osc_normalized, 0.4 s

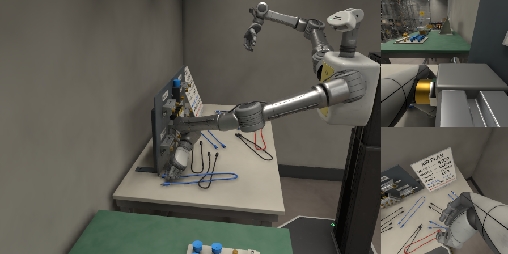R 464 -498 465, -13 74 -66, 60 -47 -64, 24, tips 15 30 134, 25 71 135, 6 70 135, -11 71 131. L 801 302 4, 53 17 -83, 30 -95 0, 2, tips 17 -37 122, 19 -63 124, 7 -47 80, -11 -43 71. Base. Camera 472 1555 759, 16 -91 -37, -99 -17 0

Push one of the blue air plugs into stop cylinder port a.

[0.000, 0.000, 0.000, 0.000, 0.000, 0.000, 0.54, 0.000, 0.000, 0.000, 0.000, 0.000, 0.000, 0.000, 0.000, 0.000, 0.000, 0.000, 0.000, 0.000, 0.000, 0.000, 0.000, 0.000, 0.000, 0.99, 0.002, -0.044, -0.020, 0.009, 0.039, -0.028, 0.001, 0.000, -0.032, 0.000, 0.000, -0.025, 0.000, 0.000, 0.000]
